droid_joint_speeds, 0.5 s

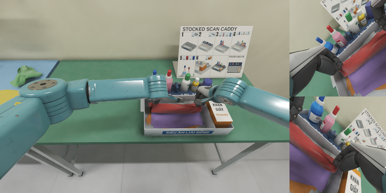R joints 58 53 -69 107 35 -66 59, 517 -252 80, -2 0 -100, 100 -1 -2, 0, tips 15 48 121, 20 54 125, 3 54 125. L joints 77 4 -91 83 36 -79 84, 518 -51 94, -2 0 -100, -100 2 2, 0, tips 15 -48 121, 23 -55 125, 4 -53 124. Torso joints 343. Base. Head 0 49. Camera 134 0 576, 66 0 -75, 0 -100 0

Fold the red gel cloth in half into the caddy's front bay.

[-0.05, 0.01, -0.02, 0.01, 0.04, -0.02, 0.00, 1.00, 0.000, 0.000, 0.000, 0.000, 0.000, 0.000, 0.000, 0.000, 0.000, -0.08, -0.01, -0.01, -0.03, 0.02, 0.02, -0.01, 1.00, 0.000, 0.000, 0.000, 0.000, 0.000, 0.000, 0.000, 0.000, 0.000, 0.000, 0.000, 0.000, 0.000, 0.00, 0.00]
